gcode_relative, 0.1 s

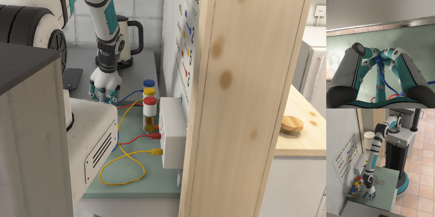R 743 154 46, 19 19 -96, -68 -68 -27, 8, tips 0 -17 144, 10 -2 144, 5 8 143, -6 9 142, -13 -2 146. Base. Camera -324 -282 625, 87 18 -46, 23 -97 6

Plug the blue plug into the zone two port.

G91 G1 X-0.2 Y-0.2 Z5.8 A0.0 B0.0 C0.0 S18.0
